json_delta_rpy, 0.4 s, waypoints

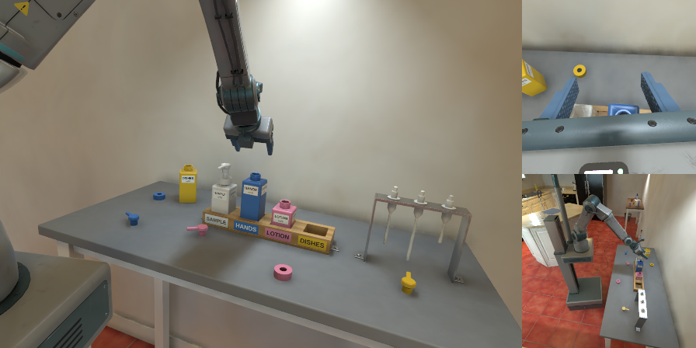R 636 -259 221, 77 -9 -63, -11 -99 0, 78. Base. Camera -173 -338 367, 96 7 -26, 9 -99 8

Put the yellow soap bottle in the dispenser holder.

{"arm": {"position": {"x": 62.7, "y": 130.7, "z": -36.3}, "rotation": {"roll": -0.2, "pitch": -2.2, "yaw": 14.1}}}
